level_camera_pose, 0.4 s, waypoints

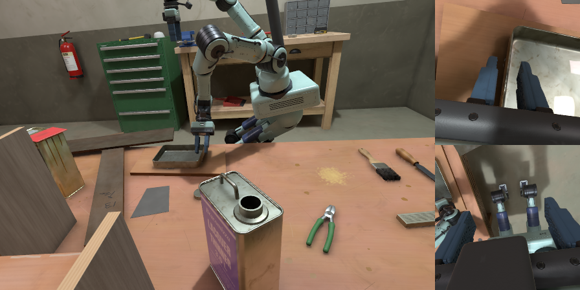R -208 34 1268, 0 100 0, 9 0 100, 94. L -105 461 873, -11 75 -66, -99 -2 14, 28. Camera 520, -4 45 89, 100 8 0
R448509567500600500509500600094 L474615468489575434401498514028

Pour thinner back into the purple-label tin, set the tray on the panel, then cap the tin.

L474602450489570430401499515068
